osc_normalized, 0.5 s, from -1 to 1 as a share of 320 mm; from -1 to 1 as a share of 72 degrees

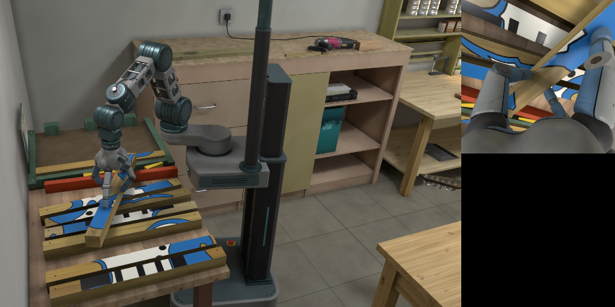R 439 281 934, 1 0 -100, 99 -17 1, 38, tips 0 -28 156, 116 0 145, 0 29 156, -116 0 145. Base. Camera 286 1529 1770, -17 -86 -49, -99 16 6

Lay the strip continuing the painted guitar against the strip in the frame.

[0.078, -0.315, -0.004, 0.002, -0.001, 0.453, 0.71, 0.000, 0.000, 0.000, 0.000, 0.000, 0.000, 0.000, 0.000, 0.000, 0.000, 0.000, 0.000, 0.000, 0.000, 0.000]
